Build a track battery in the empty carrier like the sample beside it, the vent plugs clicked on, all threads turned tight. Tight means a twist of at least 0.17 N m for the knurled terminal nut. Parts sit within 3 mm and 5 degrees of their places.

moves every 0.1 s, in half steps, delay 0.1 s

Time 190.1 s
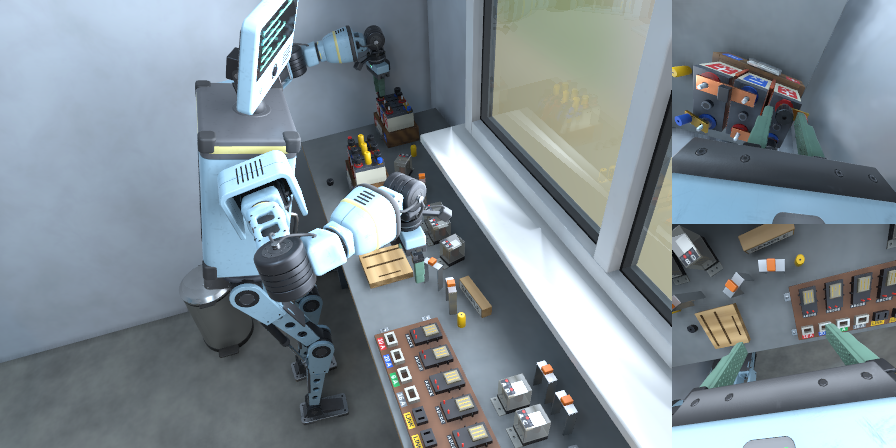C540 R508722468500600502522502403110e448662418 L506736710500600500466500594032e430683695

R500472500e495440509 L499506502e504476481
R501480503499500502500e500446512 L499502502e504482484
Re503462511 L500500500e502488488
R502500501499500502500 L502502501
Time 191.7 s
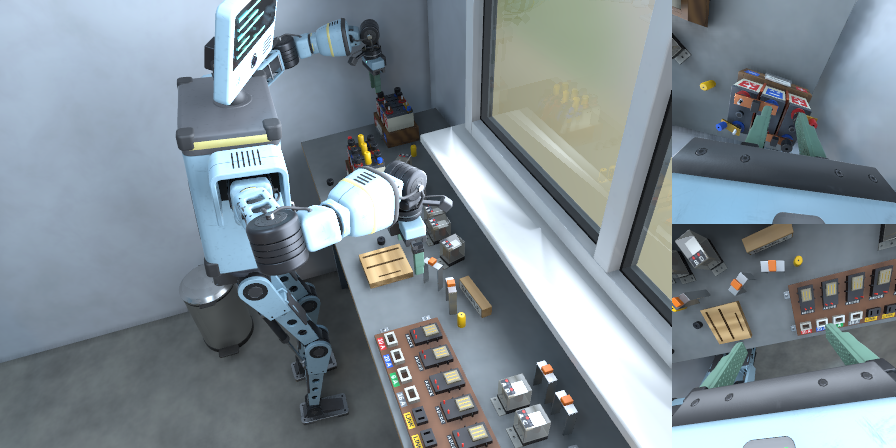C540 R508716468499600501522501403110e448651421 L500724693500600501471500596035e422675695

L458474375499510502500
L459480373497510501500
L460484372498510499500e504488498
L458488372499510502500
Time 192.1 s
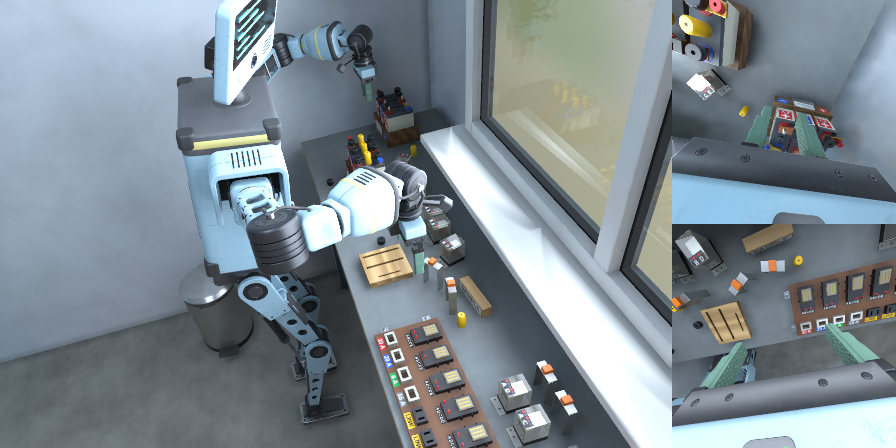C540 R508716468499600501522501403110e448651421 L492719670500600501477500597035e420674696

L458492372499508502500
L459500371497508501500
L460506372498510499500
L459512373499510502500
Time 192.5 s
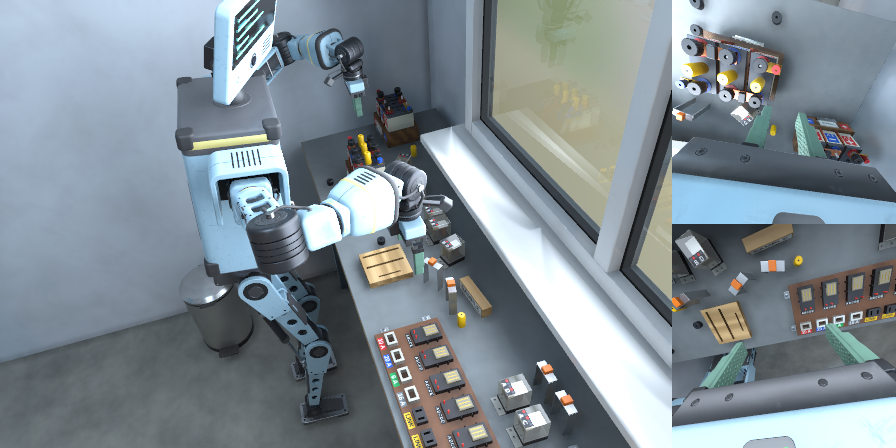C540 R509716468499600501522501403110e448650421 L481718639501600500484500599035e428673692

L458518375499510502500e571496460
L460528376497510501500e576498451
L461536379498510499500
L462550384500510500500
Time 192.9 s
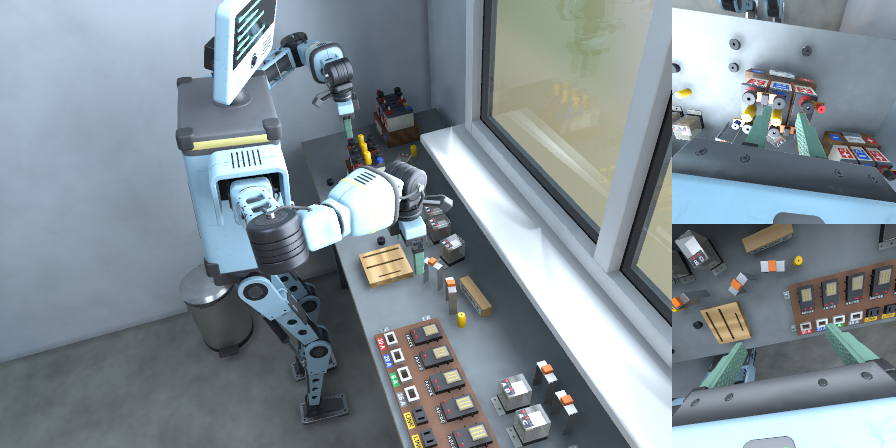C540 R508716468499600501522501403110e448650421 L474722616500600500491500600035e440672685

L465562392500510500500
L469580404497510501500
L475594419497508501500
L481604441498508499500
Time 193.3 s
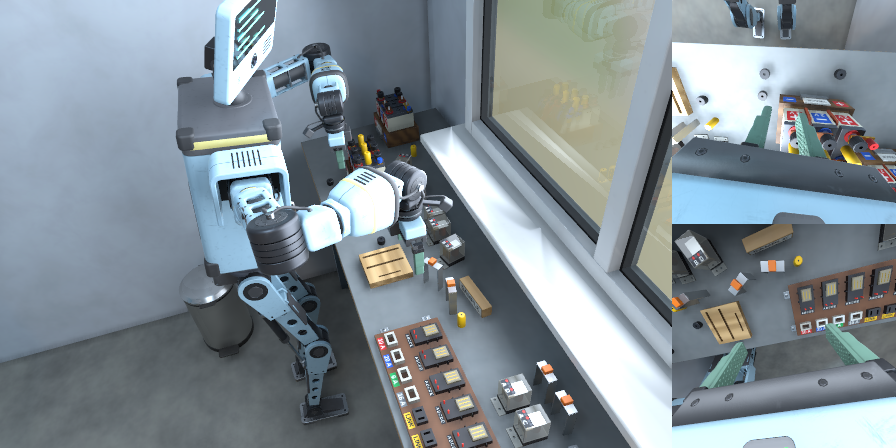C540 R509716468499600501522501403110e448650421 L465738590500600500499500600035e459683666

L486604460498508499500e517560459
L492582477498506499500
L497552489500504500500
L499526495500502500500
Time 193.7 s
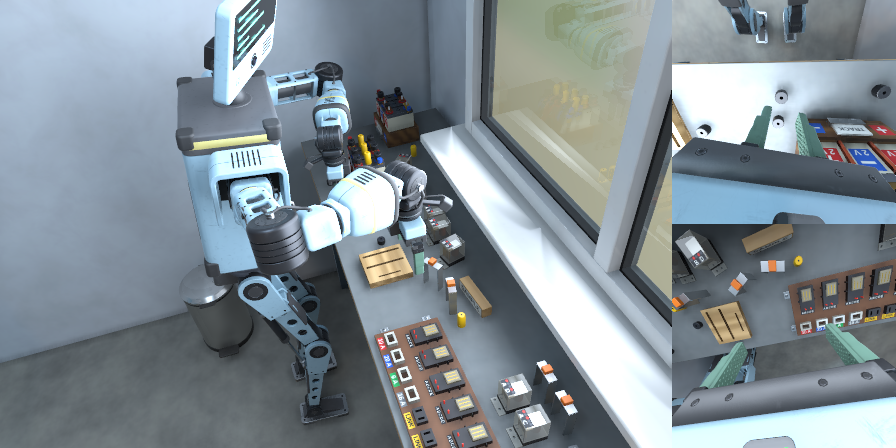C540 R509716468499600501522501403110e448650421 L462757582500600500504500600035e462694659

hold
L500500500
hold
hold
L500512500
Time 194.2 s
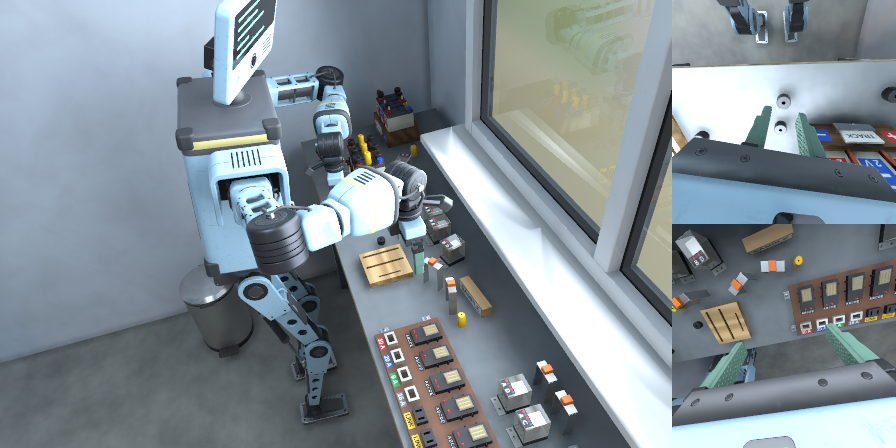C540 R508716468499600501522501403110e448650421 L462760582500600500504500600035e462694659

L500528500
L500544500
L500552500500502500500
L500544500
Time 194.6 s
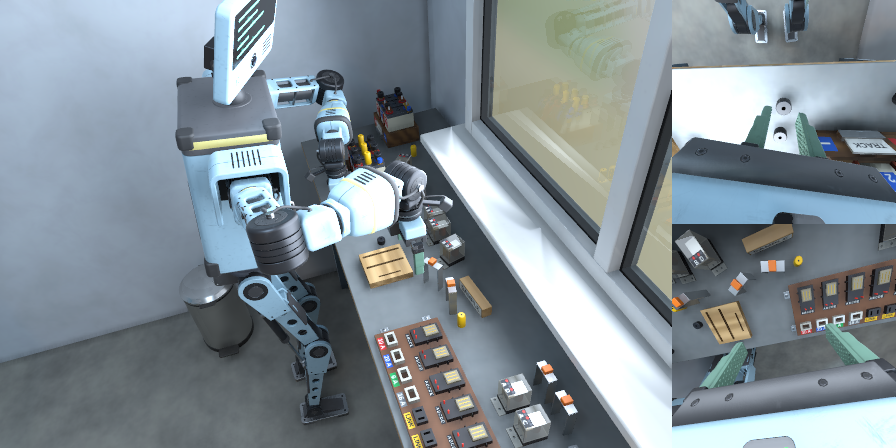C540 R509716468499600501522501403110e448650421 L462768582500600500505500600035e461699658

L500528500
L500512500
hold
L500500500
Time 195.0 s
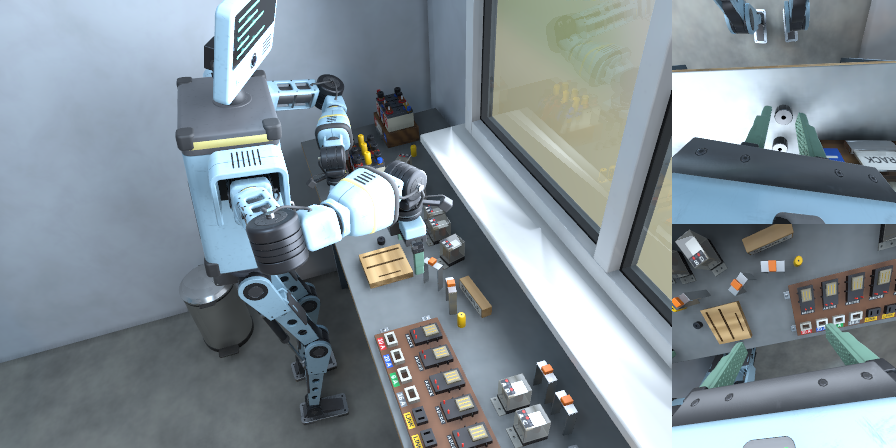C540 R508716468499600501522501403110e448650421 L462772582500600499505501600035e460702658

L500500500500500500465
hold
hold
hold
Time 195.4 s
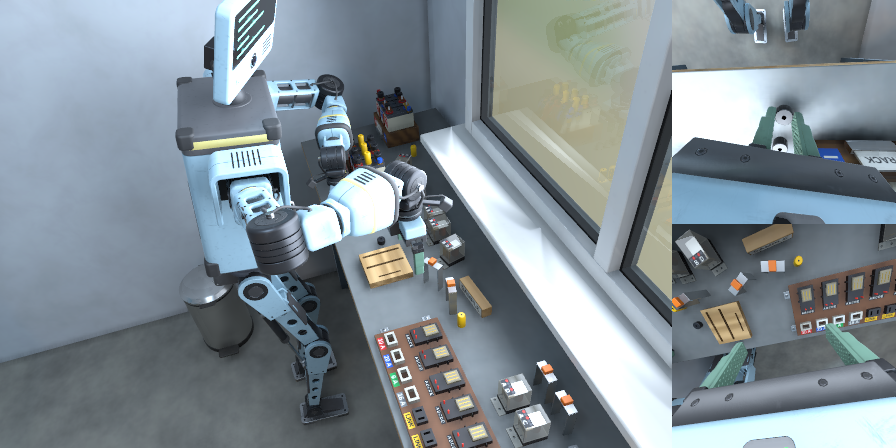C540 R508716468499600501522501403110e448650421 L462772582500600499505501600024e460702658

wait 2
L500486500
L502468501
L502444501e509464505
L499424502500496500500e509452508
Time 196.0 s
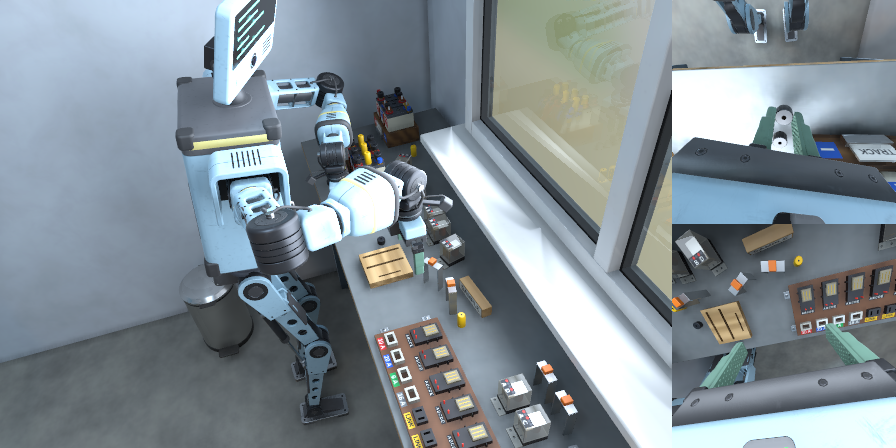C540 R509716468499600501522501403110e448650421 L462765582500600499505501600024e461698659

L496408511500484500500e504448518
L494400527500468500500e491446532
L490402554502450501500e471446555
L489412579501436503500e450448575
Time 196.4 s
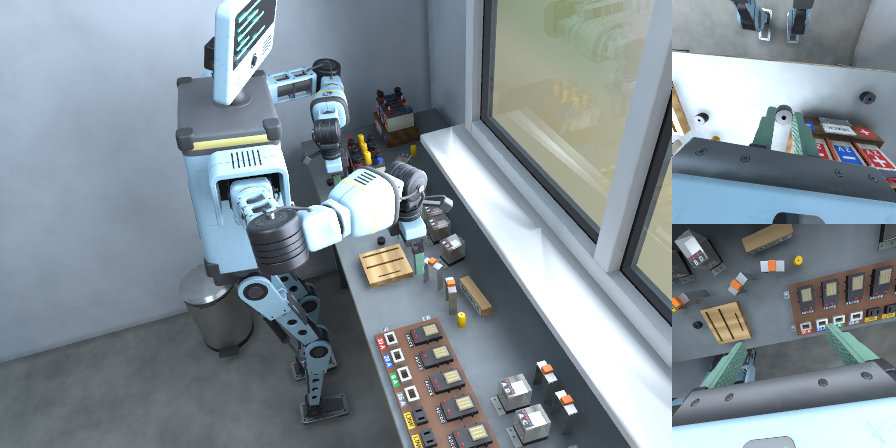C540 R509716468499600501522501403110e448650421 L461747586501600499488501599024e461689663

L494428600499430502500e424456593
L502442614500430500500e403464597
L514454621502430501500e391470590
L523466626502428501500e388480576
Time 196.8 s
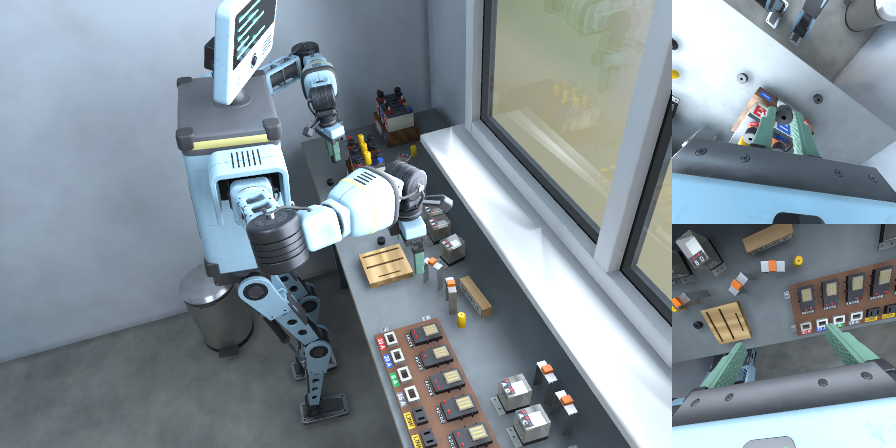C540 R508716468499600501522501403110e448650421 L462731612500600499435501576024e439678686

L530476625502428501500e395488560
L539480626500428500500e406490543
L545484622500428500500
L552488619502430501500
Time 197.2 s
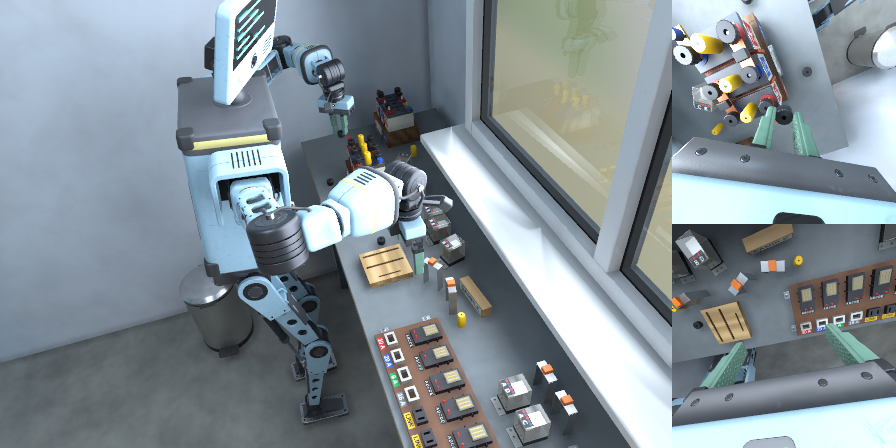C540 R508716468499600501522501403110e448651420 L468727635500600499407500538024e422676695

L557490618503430499500
L563494616503430499500
L568498615501430498500
L573502610501430498500
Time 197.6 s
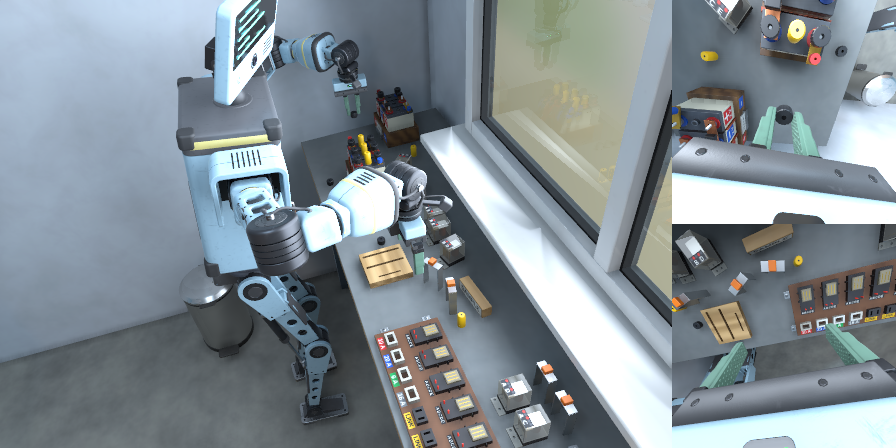C540 R508716468499600501522501403110e448651420 L483725664500600499402500479024e414676698

L577506608502428501500
L579510605502430501500e548496484
L581516597503432499500e556496479
L577520587504438498500
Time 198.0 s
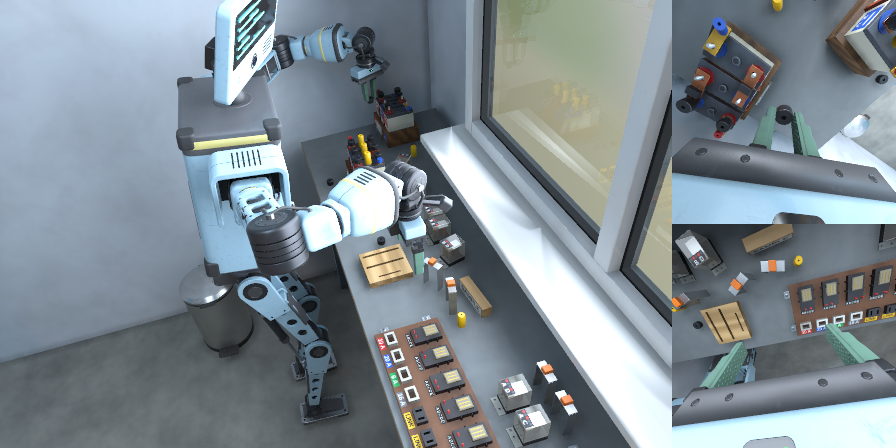C540 R508716468499600501522501403110e448651421 L497726684499600499422499437024e420676696

L557522562503454499500
L538518538501470498500
L519510515501486498500
L507504504
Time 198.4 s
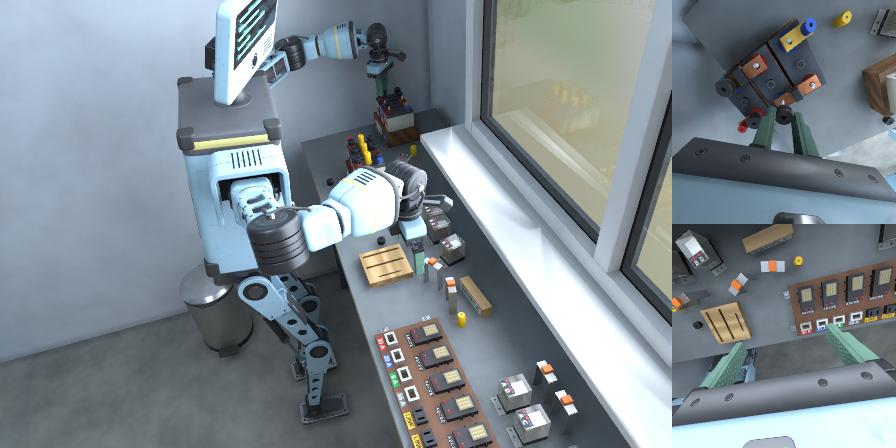C540 R509716468499600501522501403110e448651421 L508730696500600499445499416024e430677691

hold
hold
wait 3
L501500498
hold
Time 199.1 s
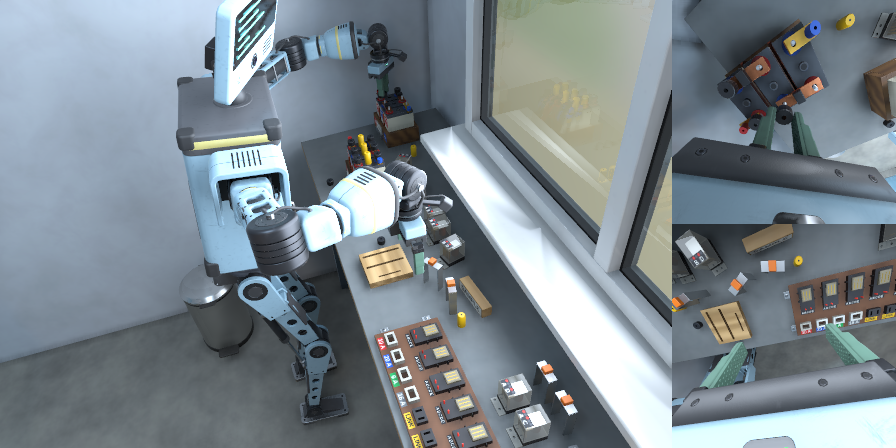C540 R508716468499600501522501403110e448651421 L509730696500600500445500416024e431677691

hold
hold
L501504498500488500500
L501508498500476500500
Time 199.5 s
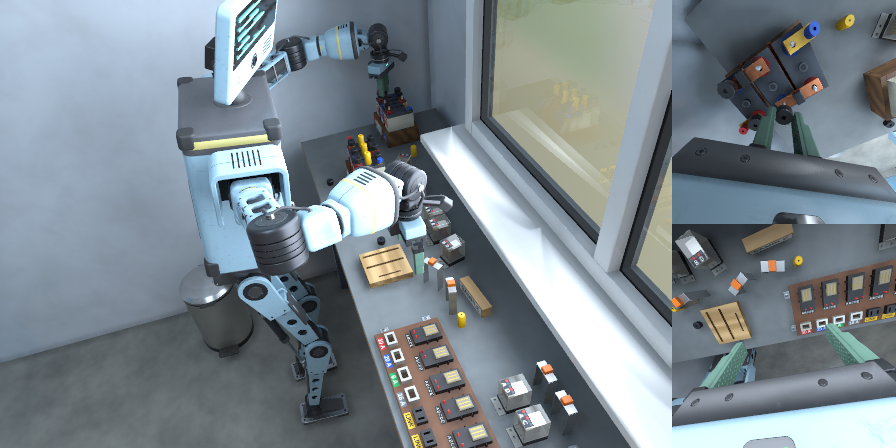C540 R508716468499600501522501403110e448651421 L509730696500600500448500414024e431677691

L501514498500468500500
L500518500500464500500
L498520499500474500500
L498520499
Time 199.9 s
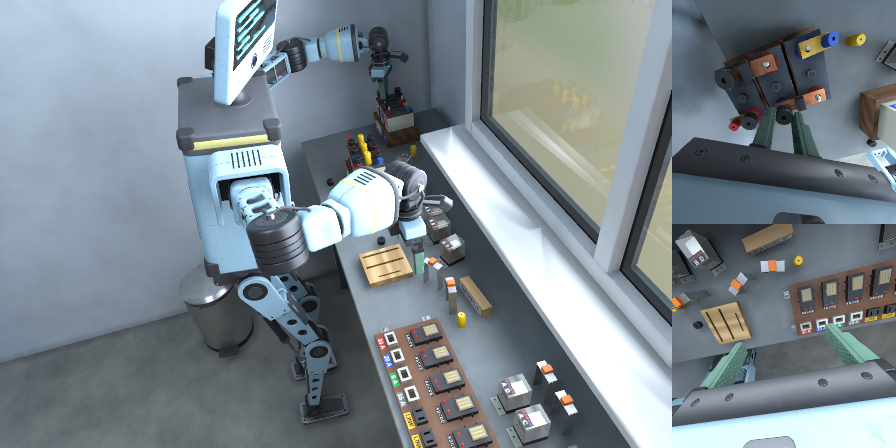C540 R509716468499600501522501403110e448651421 L509734696500600500469500405024e431678691

L498516499499498502500
L500520500
L501506498500500500500
L501504498
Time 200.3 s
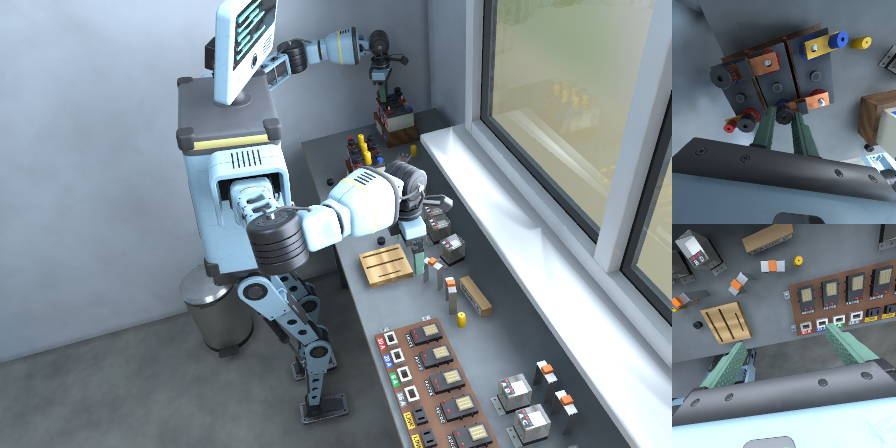C540 R508716468499600501522501403110e448651421 L509736696500600500470500404023e432679691

hold
hold
L500502500500550500500
L500502500500598500500
L500502500500618500500
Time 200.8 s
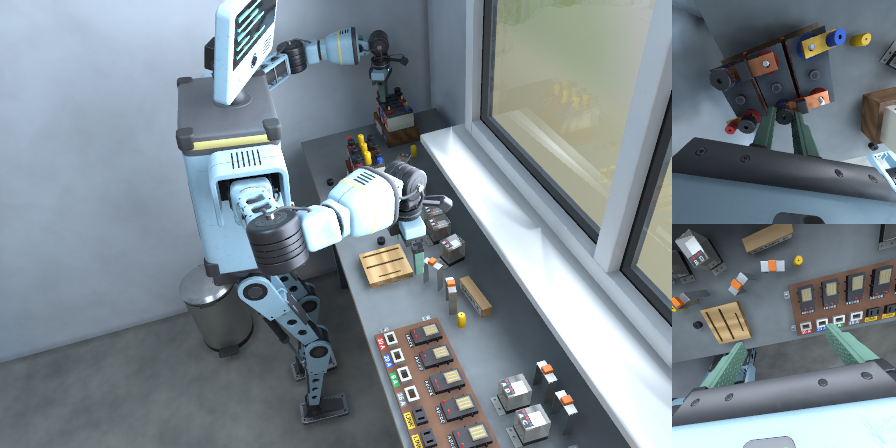C540 R508716468499600501522501403110e448651421 L509736696500600500449500414023e431680691

L500502500500622500500
L500502500500620500500
L500502500500618500500e501494498
L500502500500616500500
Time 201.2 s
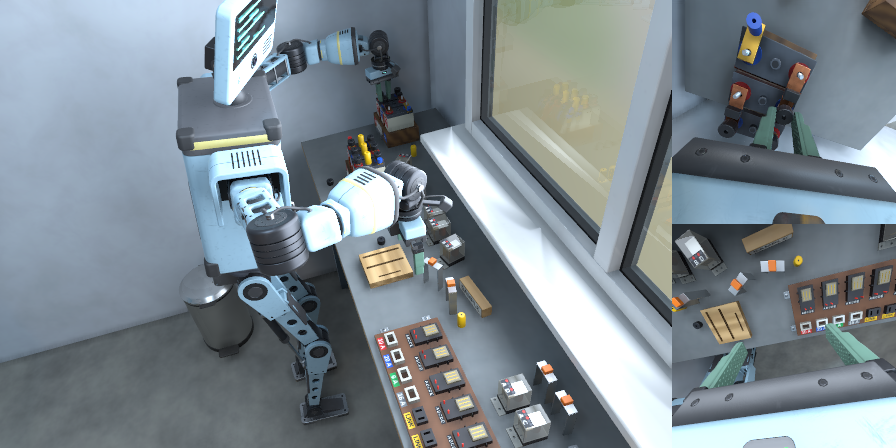C540 R508716468499600501522501403110e448650421 L509736696500600500401500484023e431679691

L502502501500616500500
L502502501500614500500
L502502501500614500500
L500502500500614500500
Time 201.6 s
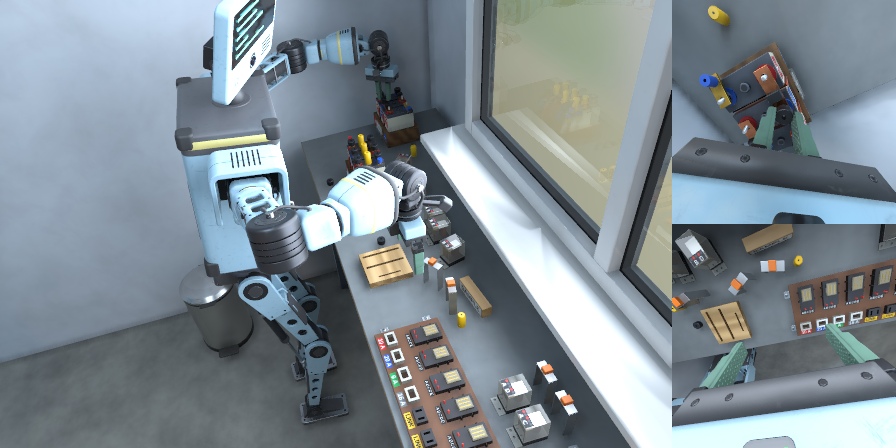C540 R508716468499600501522501403110e448650421 L509736696500600500423500564023e432679690

L500502500500614500500
L502502501500614500500
L502502501500614500500
L502502501500614500500
